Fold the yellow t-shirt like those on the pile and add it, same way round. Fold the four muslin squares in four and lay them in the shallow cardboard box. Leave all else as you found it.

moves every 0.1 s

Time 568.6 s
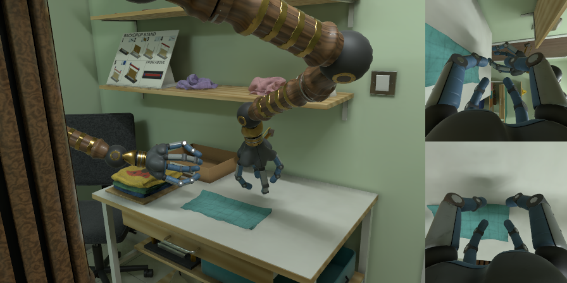C515 R537621553516594532515529406065t500458679i542500679m500542679r458500679e568508447 L480606560598518509509420560057t500538679i538500679m500461679r461500679e322540550

L500499499
hold
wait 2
Le506493513
Le510487522
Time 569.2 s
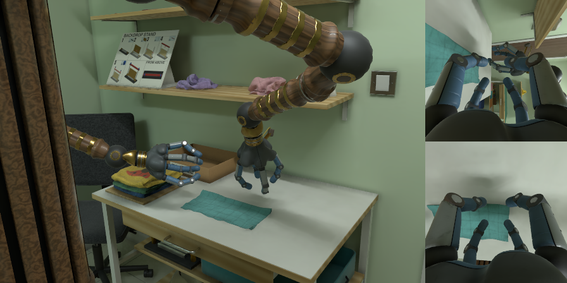C515 R537621552516594532515529406065t500458679i542500679m500542679r458500679e568508447 L480606560598518509509420560057t500538679i538500679m500461679r461500679e322539552

Le512486523
Le514485523
Le516484524
Le518483525
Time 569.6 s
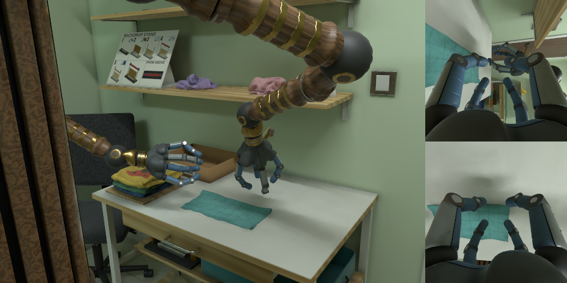C515 R537621553516594532515529406065t500458679i542500679m500542679r458500679e568508447 L480606560598518509509420560057t500538679i538500679m500461679r461500679e327532562

Le520482526
Le523481525
Le521484520
hold
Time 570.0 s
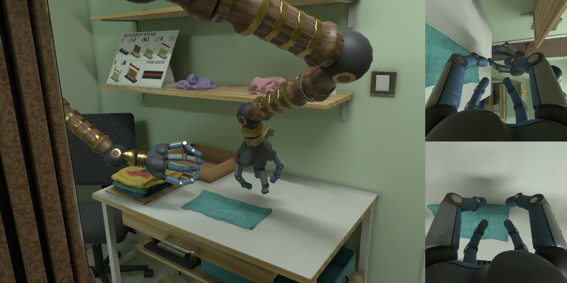C515 R537621553516594532515529406065t500458679i542500679m500542679r458500679e568508447 L480606560598518509509420560057t500538679i538500679m500461679r461500679e336524573

hold
hold
L500499498498499501500
R500500500 L501500497495497502500
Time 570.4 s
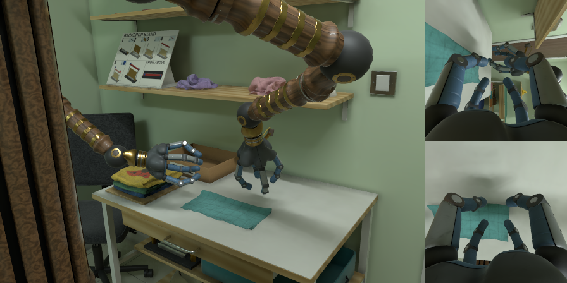C515 R537621552516594532515529406065t500458679i542500679m500542679r458500679e568508447 L480606560598519509509421561057t500538679i538500679m500461679r461500679e336524573

R500500501499500500500 L502501497491494502500
R500499501 L502501497489493503500t500501500i501500500m500499500
R500499501499501500500 L502500496488493504500
R499500501499501500500 L503500496488492504500
